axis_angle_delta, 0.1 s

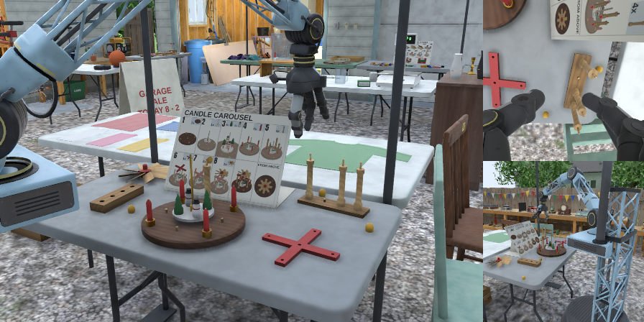R 849 -153 268, 5 2 -100, 95 31 6, 50, tips 0 -38 176, 30 125 157, 0 36 178, -30 118 163. Base. Camera -179 -978 578, 65 69 -30, 72 -69 -1

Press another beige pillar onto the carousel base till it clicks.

position: 4.3 -3.6 -1.2; rotation: -0.14 -0.13 0.98 3.6; gripper: 5.1; thumb: 0.0 0.0 0.0; index: 0.0 0.0 0.0; middle: 0.0 0.0 0.0; ring: 0.0 0.4 -0.3
base: 0.0 0.0 0.0
